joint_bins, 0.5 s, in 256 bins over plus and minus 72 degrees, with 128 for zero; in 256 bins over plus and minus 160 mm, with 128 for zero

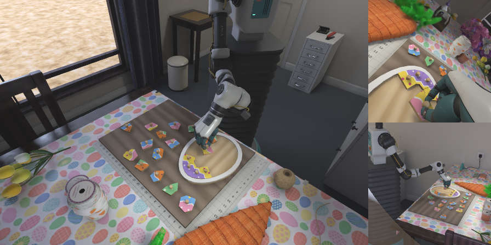R joints 23 1 79 -30 -80 55, 533 -320 95, -1 0 -100, 56 -83 0, 2, tips 15 34 125, 16 58 126, 6 44 70, -10 41 62, -22 40 56. Torso joints 395. Base. Camera 1073 -476 723, -73 9 -67, 12 99 0

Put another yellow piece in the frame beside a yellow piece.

146 127 90 128 151 128 0 128 128 128 128 128 128 128 128 128 128 128 128 128 128 128 128 128 128 128
